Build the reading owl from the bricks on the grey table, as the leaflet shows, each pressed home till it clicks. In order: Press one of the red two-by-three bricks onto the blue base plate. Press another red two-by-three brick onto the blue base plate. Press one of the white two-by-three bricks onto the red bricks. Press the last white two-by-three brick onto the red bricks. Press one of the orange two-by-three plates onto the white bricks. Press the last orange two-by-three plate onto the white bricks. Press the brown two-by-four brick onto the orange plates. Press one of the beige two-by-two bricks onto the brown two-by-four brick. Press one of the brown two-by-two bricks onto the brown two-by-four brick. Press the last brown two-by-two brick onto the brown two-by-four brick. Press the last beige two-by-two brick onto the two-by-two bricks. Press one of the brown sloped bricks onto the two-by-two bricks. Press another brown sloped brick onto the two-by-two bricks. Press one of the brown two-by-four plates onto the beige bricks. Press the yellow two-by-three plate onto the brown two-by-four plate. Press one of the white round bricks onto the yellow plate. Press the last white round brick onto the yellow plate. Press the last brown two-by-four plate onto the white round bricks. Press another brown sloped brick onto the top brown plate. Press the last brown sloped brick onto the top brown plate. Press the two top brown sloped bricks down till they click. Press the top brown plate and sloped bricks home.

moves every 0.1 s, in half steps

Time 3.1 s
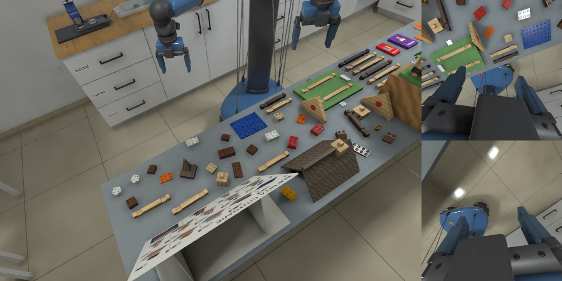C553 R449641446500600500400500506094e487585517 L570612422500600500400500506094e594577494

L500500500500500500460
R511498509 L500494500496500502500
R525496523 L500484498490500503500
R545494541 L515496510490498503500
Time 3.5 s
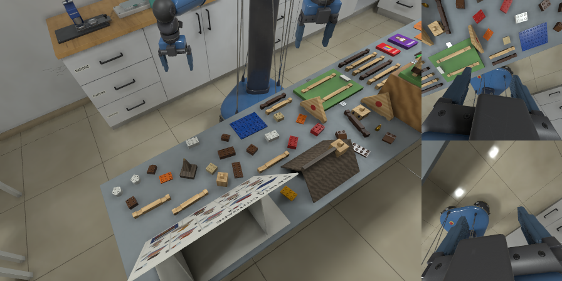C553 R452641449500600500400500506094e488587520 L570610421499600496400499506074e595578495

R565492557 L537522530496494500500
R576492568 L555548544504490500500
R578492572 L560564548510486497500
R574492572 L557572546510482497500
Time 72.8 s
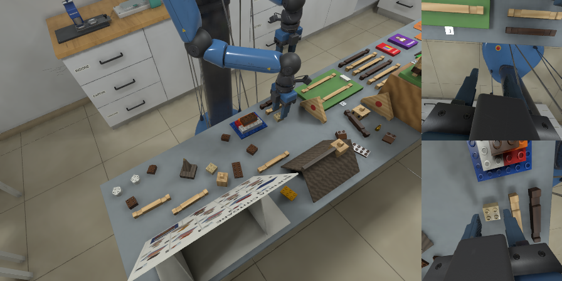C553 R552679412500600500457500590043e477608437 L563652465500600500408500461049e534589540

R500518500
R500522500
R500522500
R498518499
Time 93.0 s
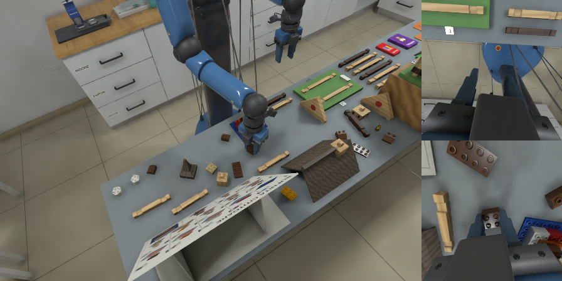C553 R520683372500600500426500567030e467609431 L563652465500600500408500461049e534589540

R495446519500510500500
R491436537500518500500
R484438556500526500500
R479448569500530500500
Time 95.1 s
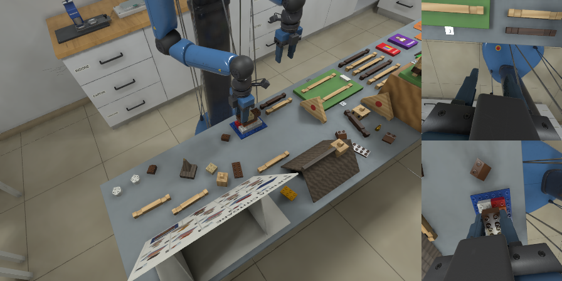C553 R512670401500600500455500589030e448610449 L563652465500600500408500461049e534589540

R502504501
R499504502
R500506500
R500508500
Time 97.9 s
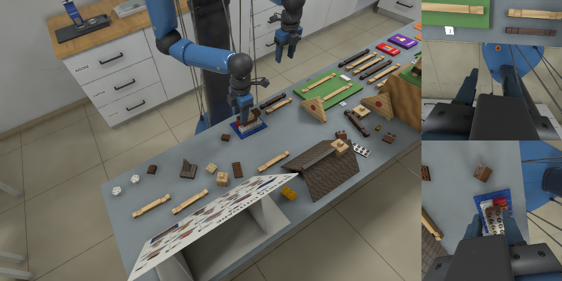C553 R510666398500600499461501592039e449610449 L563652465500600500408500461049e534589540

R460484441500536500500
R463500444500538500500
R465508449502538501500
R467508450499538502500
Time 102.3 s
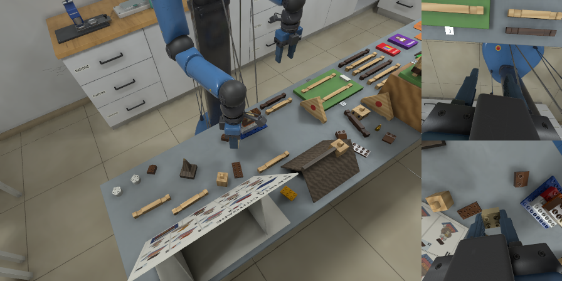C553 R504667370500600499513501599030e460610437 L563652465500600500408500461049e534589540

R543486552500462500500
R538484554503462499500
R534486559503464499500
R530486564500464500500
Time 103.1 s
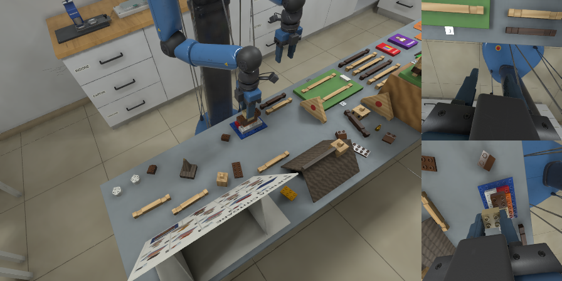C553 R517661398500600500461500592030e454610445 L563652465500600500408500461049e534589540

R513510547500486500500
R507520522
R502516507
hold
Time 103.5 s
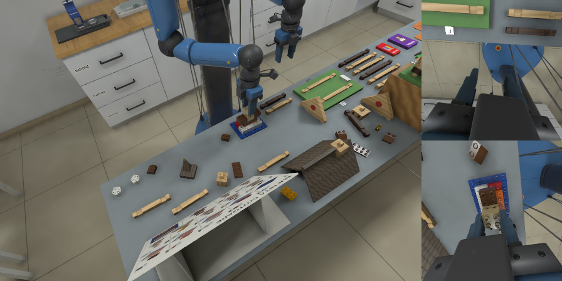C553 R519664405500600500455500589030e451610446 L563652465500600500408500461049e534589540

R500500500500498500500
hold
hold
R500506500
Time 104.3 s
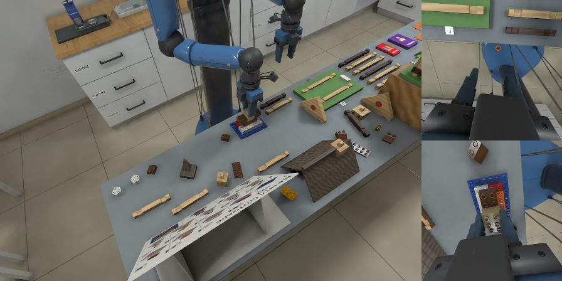C553 R520666405500600500454500589030e451610446 L563652465500600500408500461049e534589540

R500508500
R498514499
R498522499
R498526499
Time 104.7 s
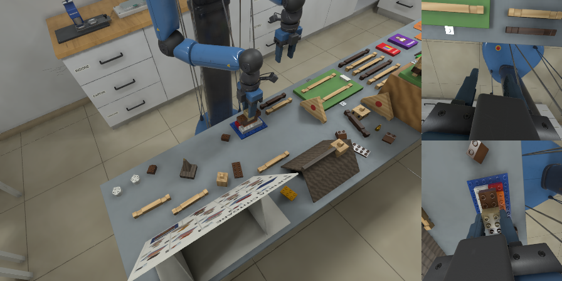C553 R520667405500600500454500589030e452610446 L563652465500600500408500461049e534589540

R500528500
hold
R498524499
R498512499
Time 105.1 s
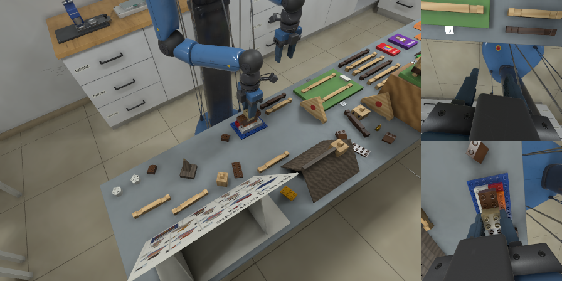C553 R520668405500600499454501589030e452610446 L563652465500600500408500461049e534589540

R498500499
R498498499
hold
hold
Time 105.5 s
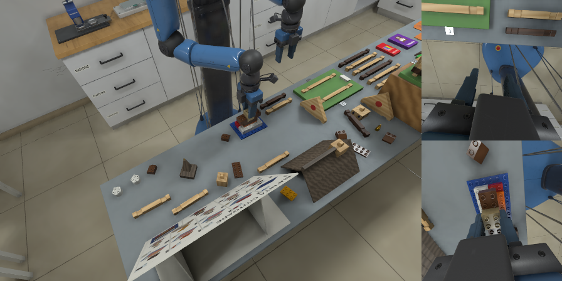C553 R520668404500600500454500589030e451610446 L563652465500600500408500461049e534589540

R499498502
hold
hold
hold
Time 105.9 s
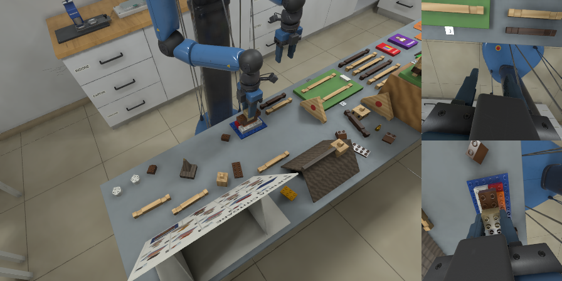C553 R519668405500600500454500589030e451610446 L563652465500600500408500461049e534589540

R500498500501500498510
R500498500501500498509
R500500500500500500500
R500500500
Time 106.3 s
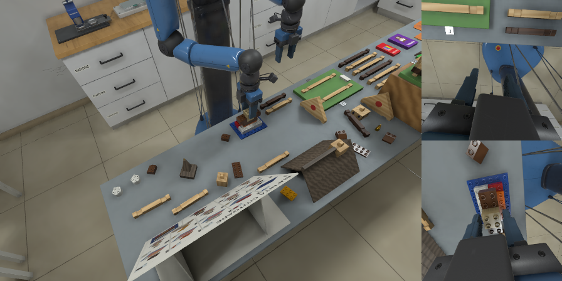C553 R519667405501600500454500589039e451610447 L563652465500600500408500461049e534589540

hold
hold
R500488500
R498468499500496500500
R488458493500488500500
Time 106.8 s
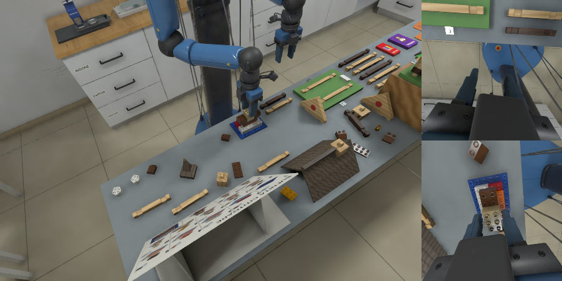C553 R519664404501600500453500588039e451610447 L563652465500600500408500461049e534589540

R470460483500476500500
R456474473500468500504
R455494473499466502500
R456510475499464502500
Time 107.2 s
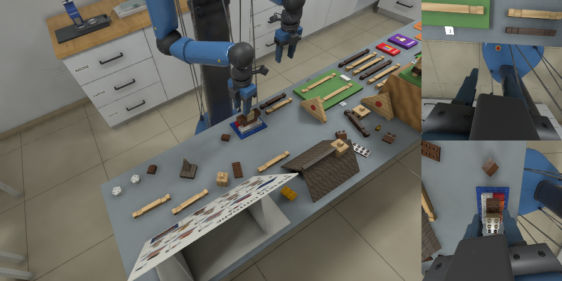C553 R511659400500600500435500576039e449610449 L563652465500600500408500461049e534589540

R458516476500464500500
R460520475500464500500
R463524478499464502500
R465528479499464502500
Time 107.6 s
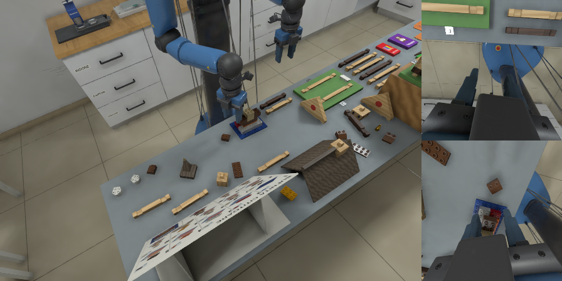C553 R502663394500600500417500555043e448610452 L563652465500600500408500461049e534589540

R465534479500464500500
R470544483500468500500
R477550487497474501500
R486548491497482501500
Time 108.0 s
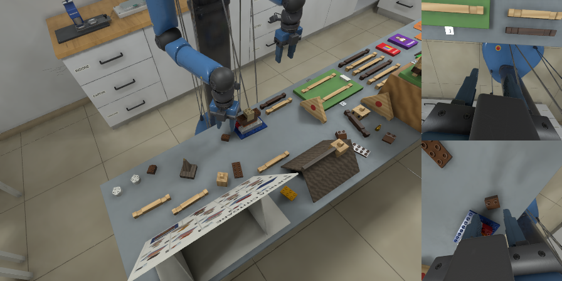C553 R496673390500600500406500534043e448610454 L563652465500600500408500461049e534589540

R495540496500492500500
R500524500
R500510500
hold
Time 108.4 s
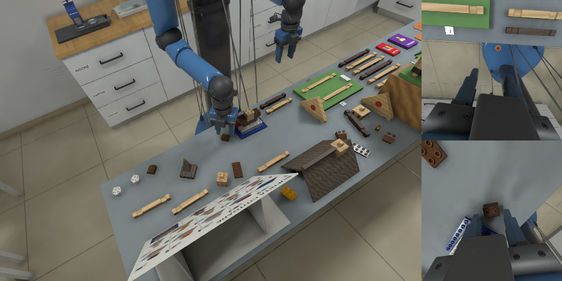C553 R495679390500600500405500530043e448610454 L563652465500600500408500461049e534589540

R500498500
hold
hold
R502510501
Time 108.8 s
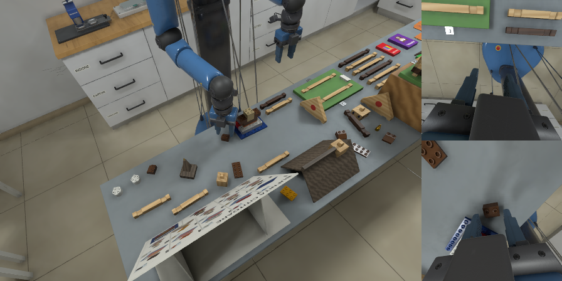C553 R495679390500600500405500530043e448610454 L563652465500600500408500461049e534589540

R502520501500498500500
R500524500
R500524500
R500518500
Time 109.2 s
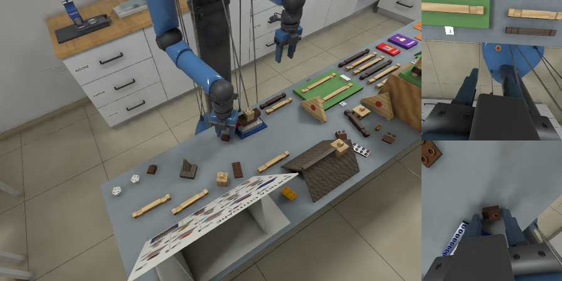C553 R495683390500600500404500529043e449610453 L563652465500600500408500461049e534589540

R500510500
hold
hold
R500500500500500500460
R500500500500500500460
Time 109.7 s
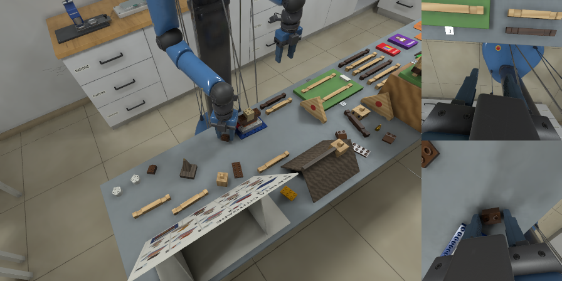C553 R495685390500600500404500530043e449610453 L563652465500600500408500461049e534589540

R500500500500500500460
R500500500500500500462
hold
hold
R500496500
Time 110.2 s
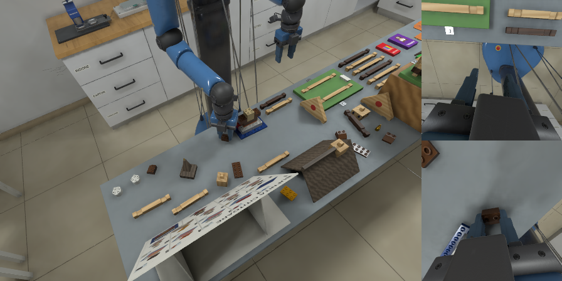C553 R495685390500600500404500530030e449610453 L563652465500600500408500461049e534589540

R500482500500504500500
R501466503500508500500
R500456506500518500500
R498454510500528500500
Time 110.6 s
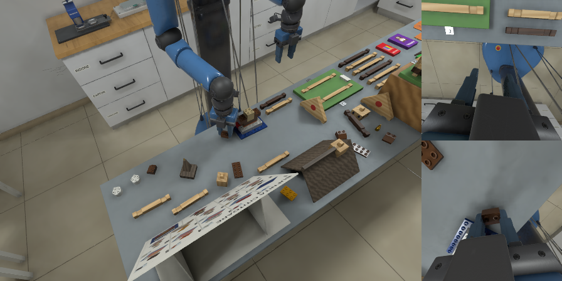C553 R495679391500600500407500537030e448610454 L563652465500600500408500461049e534589540

R497458514500532500500
R498464516500532500500
R498468516500534500500
R498472516500534500500
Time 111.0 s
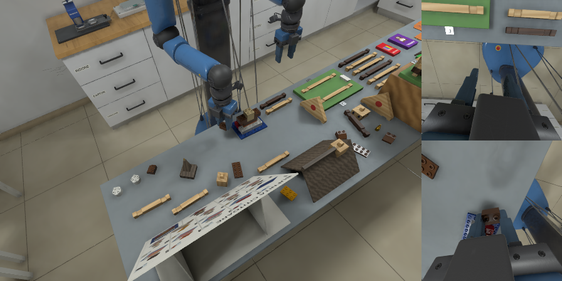C553 R495671394500600500417500556030e445609457 L563652465500600500408500461049e534589540

R498474518500534500500
R497474520500534500500
R498474523502532501500
R498474523502532501500
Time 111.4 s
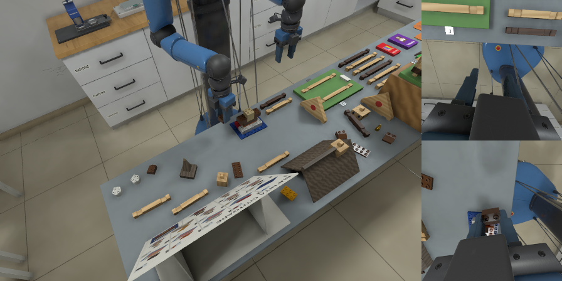C553 R494664399500600500437500578030e442608459 L563652465500600500408500461049e534589540

R498474523500534500500
R497474525500532500500
R497474525500528500500
R496476522500522500500
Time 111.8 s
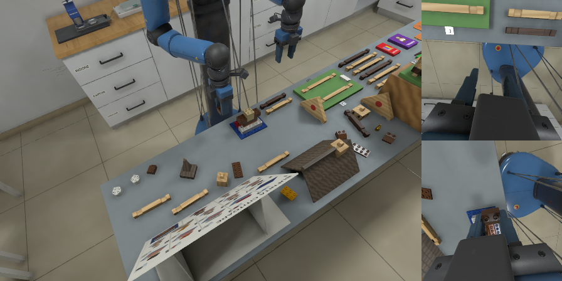C553 R494658404500600500458500591030e439607461 L563652465500600500408500461049e534589540

R498480518500516500500
R499486515500512500500
R500492506
hold
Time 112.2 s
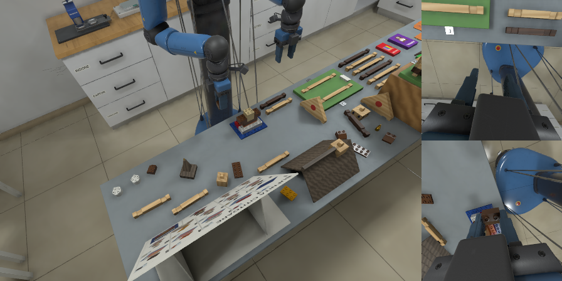C553 R493655407500600500466500594030e437606462 L563652465500600500408500461049e534589540

R500500500
hold
B500501501
B501504510
B504509527
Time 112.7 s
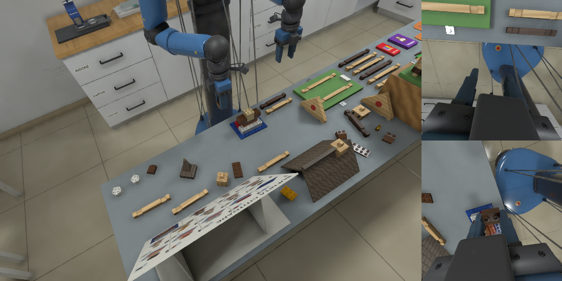C553 R495655407500600500465500594030e438606462 L563652466500600500408500460049e534589540

B507514544
B509518556
B510520559
B509519555
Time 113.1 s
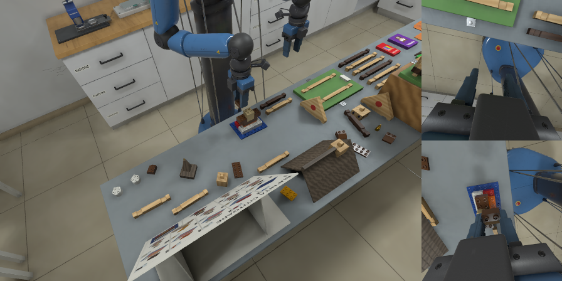C553 R515655407500600500451500587030e450606452 L574652476500600500416500446049e533589545

B507515544
R494498501501500498500 B504509528
hold
R494500498
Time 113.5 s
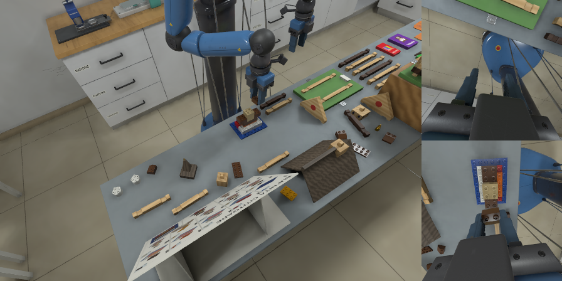C553 R528655409500600500443500582030e458606448 L580652484500600500421499439049e532589548

hold
hold
hold
hold
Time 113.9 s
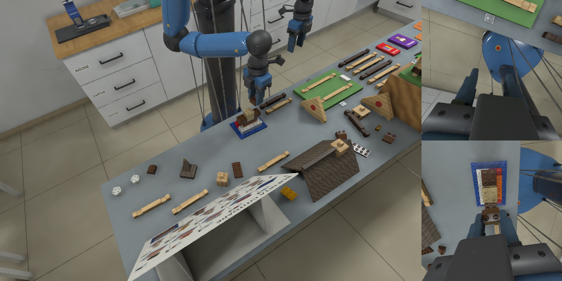C553 R526655409500600500443500582030e457606448 L579652483500600500421500439049e532589548

hold
hold
hold
hold
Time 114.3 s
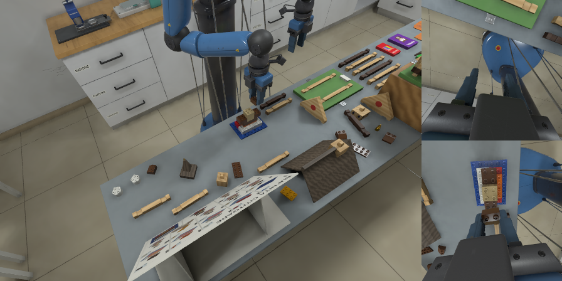C553 R527655409500600500443500582030e458606448 L579652483500600500421500439049e532589548

R501504498500506500500
R501508498500512500500
R501512498500514500500
R500514500500516500500
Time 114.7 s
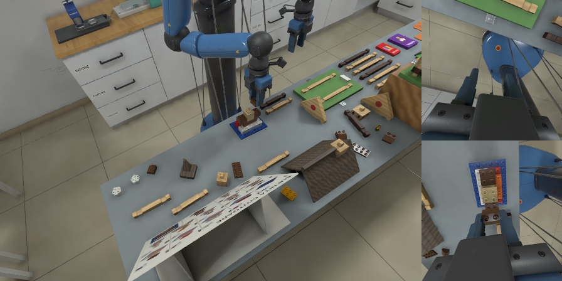C553 R527657408500600500449500586030e458606448 L579652483500600500421500439049e532589548

R500516500500512500500
R500516500500506500500
R500510500
hold
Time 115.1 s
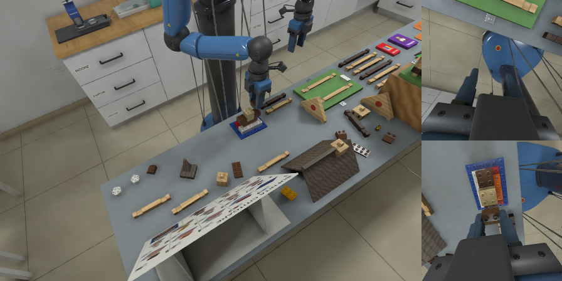C553 R527660408500600500455500589030e458606448 L579652483500600500421500439049e532589548

hold
hold
R500508500499500502500
R501516498
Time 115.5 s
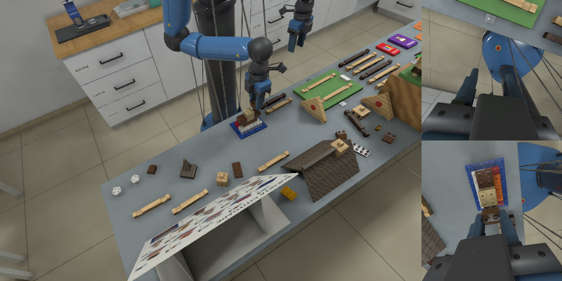C553 R527661408499600500454500589030e458606448 L579652483500600500421500439049e532589548

R501524498
R500528500
R497520500
R498508499
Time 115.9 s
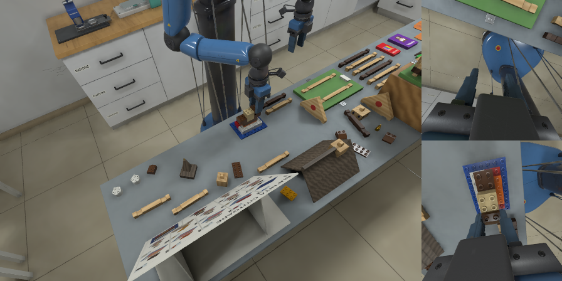C553 R527666408499600500454500589030e458606448 L579652483500600500421500439049e532589548

R498504499
R500504500
R500506500
R500508500
